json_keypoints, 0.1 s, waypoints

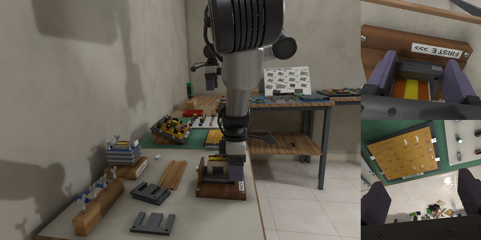R 143 -260 253, 0 0 -100, 1 -100 0, 94. L -11 238 54, 0 0 -100, -10 100 0, 64. Base. Camera -59 857 379, 32 -92 -25, -95 -31 -7
{"right": {"points": [142.4, -260.1, 373.3, 142.5, -203.0, 253.3, 143.1, -317.0, 253.2]}, "left": {"points": [-10.6, 238.0, 174.0, -14.8, 279.7, 54.0, -6.8, 196.5, 53.9]}, "base": [0.0, 0.0, 0.000]}

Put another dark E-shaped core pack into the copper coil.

{"right": {"points": [143.0, -259.6, 373.5, 143.0, -202.7, 253.5, 142.9, -316.7, 253.6]}, "left": {"points": [-10.9, 237.7, 174.2, -15.2, 284.4, 54.2, -6.3, 191.3, 54.2]}, "base": [0.0, 0.0, -0.001]}
